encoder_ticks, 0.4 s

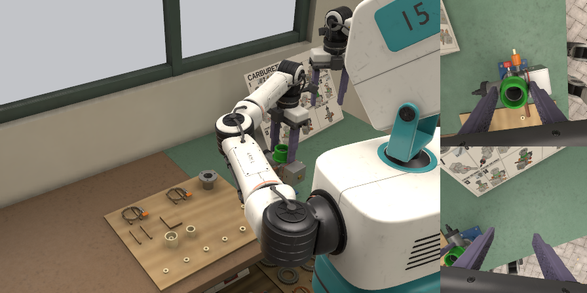R joints 107 15 -100 38 -76 100 -141, 622 -211 249, 0 0 -100, -28 -96 0, 74. L joints 91 -2 -82 53 -94 97 -20, 545 -26 147, 0 -1 -100, -97 -25 0, 62. Torso joints 388. Base. Camera -438 557 914, 78 -30 -55, -36 -93 1
3270,2224,912,2482,1185,3184,441,74,3081,2022,1119,2655,975,3149,1819,62,388,0,0,2048

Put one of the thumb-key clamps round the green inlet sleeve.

3270,2225,912,2483,1185,3184,442,74,3096,2019,1127,2647,983,3164,1816,62,388,0,0,2048
